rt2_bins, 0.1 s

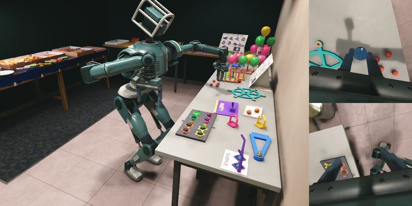R 356 -386 920, 0 0 -100, -97 -25 0, 100. L 353 475 815, 0 0 -100, -89 45 0, 32. Base. Camera 976 -1097 1349, -58 70 -42, 77 64 1

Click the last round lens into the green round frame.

0 128 128 128 128 128 128 24 130 109 128 129 129 108 255 128 128 128
